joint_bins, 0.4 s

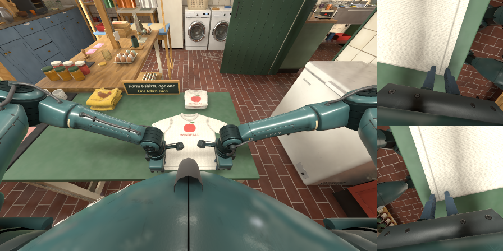R joints 84 36 -119 119 -112 64 0, 330 -128 19, 0 1 -100, 100 -1 0, 22. L joints 85 32 -121 119 68 -64 4, 325 114 16, 1 1 -100, -100 -1 -1, 22. Torso joints 445. Base. Head 0 50. Camera 106 0 549, 64 0 -77, 0 -100 0

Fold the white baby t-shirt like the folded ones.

126 127 127 126 126 127 128 52 126 127 128 126 127 129 128 51 128 128 128 128 128 128
